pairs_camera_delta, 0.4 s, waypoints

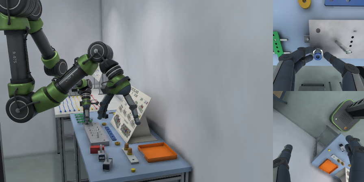R -62 94 1035, 0 98 21, -88 -10 47, 126, tips 0 -75 146, 12 74 147, -12 74 147. L -330 196 1953, 0 98 21, 21 21 -95, 24, tips 0 21 145, 12 -20 146, -12 -20 146. Base. Camera 1453, 0 -98 -21

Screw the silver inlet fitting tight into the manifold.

R: position x=+0 y=+0 z=+0 rotation rx=+0.1 ry=+0.0 rz=-0.1 thumb thumb_x=+0 thumb_y=+0 thumb_z=+0 index index_x=+0 index_y=+0 index_z=+0 middle middle_x=+0 middle_y=+0 middle_z=+0 | L: position x=+1 y=+0 z=-1 rotation rx=-0.4 ry=-11.7 rz=-3.2 grip=-1 thumb thumb_x=+0 thumb_y=-1 thumb_z=+0 index index_x=+0 index_y=+0 index_z=+0 middle middle_x=+0 middle_y=+0 middle_z=+0 | base forward=+0 left=+0 turn_left=+0.0
